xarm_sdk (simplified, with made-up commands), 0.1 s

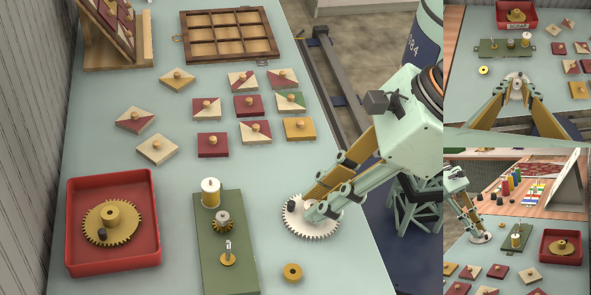R 433 351 40, 50 -10 -86, -19 -98 0, 26. Camera 650 848 673, -9 -70 -70, -99 12 1
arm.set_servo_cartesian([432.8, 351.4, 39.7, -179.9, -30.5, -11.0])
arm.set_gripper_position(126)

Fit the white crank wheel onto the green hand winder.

arm.set_servo_cartesian([432.8, 351.4, 44.7, -179.9, -30.4, -11.0])
arm.set_gripper_position(95)
